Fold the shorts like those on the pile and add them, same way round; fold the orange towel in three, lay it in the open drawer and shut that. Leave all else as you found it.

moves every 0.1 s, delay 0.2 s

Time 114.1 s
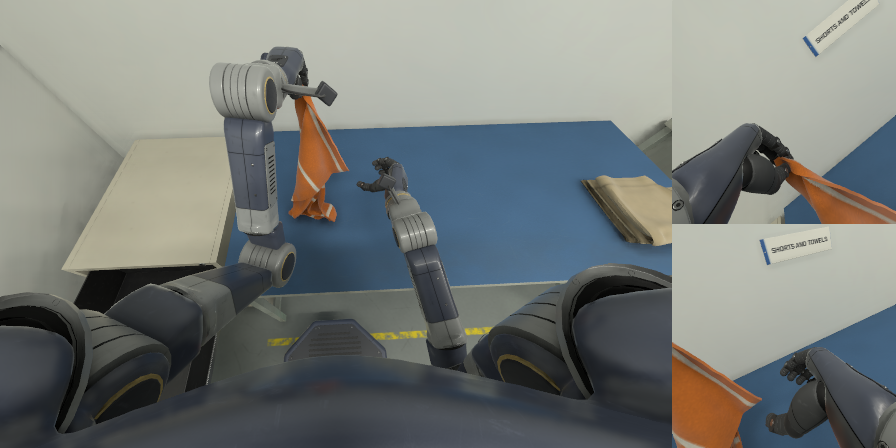C560 R522613353442553562564483575057t515511625i521583625m504583625r487584621l472585609e558628236 L481571375506585552489553416000t514451621i523440627m504443626r487451621l473448609e466609290 E497560

R491499501498506505500 L501499502
R494499500499504503500
L500499499
L500499499
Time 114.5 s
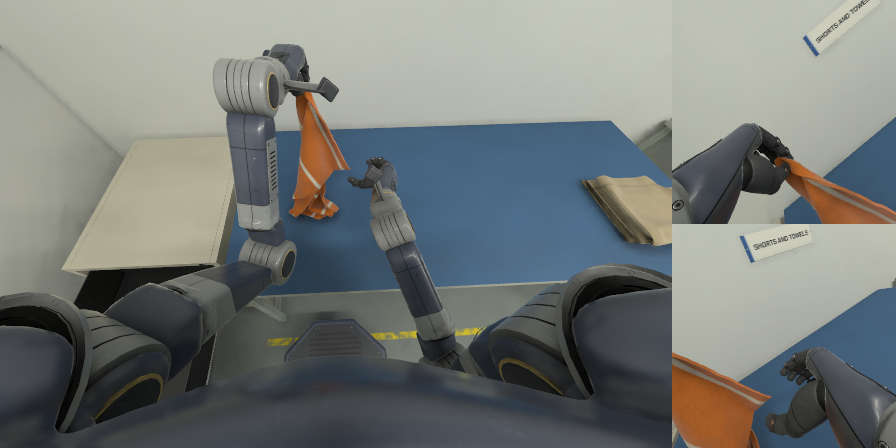C560 R518612355444550566573491568057t515511625i521583625m504583625r487584621l472585609e556629241 L481571377506585552489553416000t514451621i523440627m504443626r487451621l473448609e467608291 E497560

L500499499
hold
hold
hold
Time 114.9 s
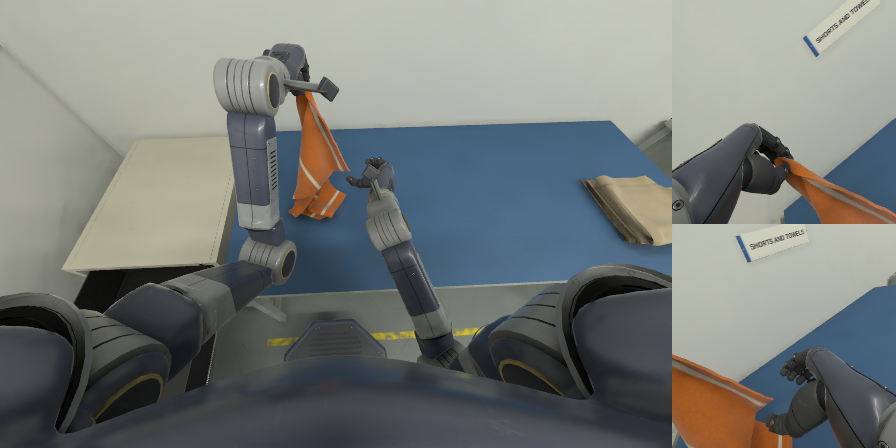C560 R517612355445549567574492566057t515511625i521583625m504583625r487584621l472585609e556629242 L481571377506585552490553416000t514451621i523440627m504443626r487451621l473448609e467608291 E497560

hold
hold
hold
hold
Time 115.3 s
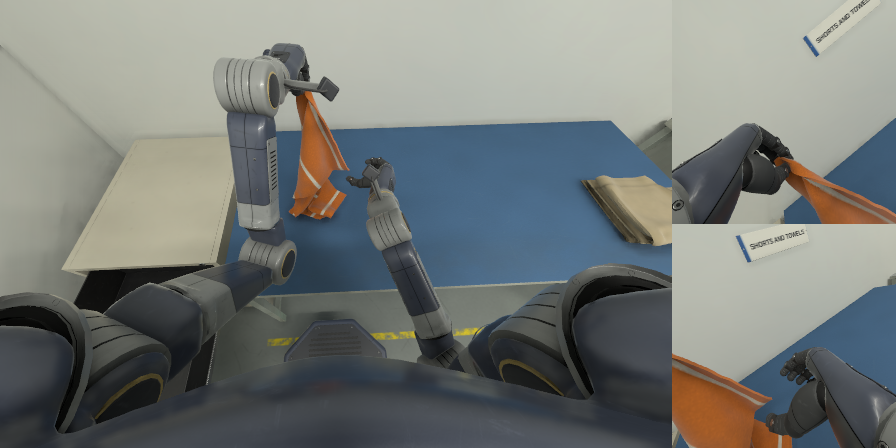C560 R517612355445549567574492566057t515511625i521583625m504583625r487584621l472585609e556629242 L481571377506585552490553416000t514451621i523440627m504443626r487451621l473448609e467608291 E497560

hold
hold
hold
hold
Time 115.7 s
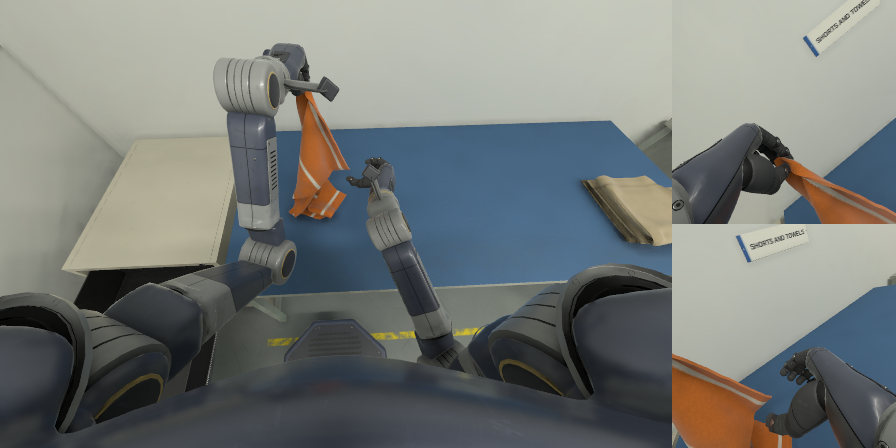C560 R517612355445549567574492566057t515511625i521583625m504583625r487584621l472585609e556629242 L481571377506585552490553416000t514451621i523440627m504443626r487451621l473448609e467608291 E497560

hold
hold
hold
hold
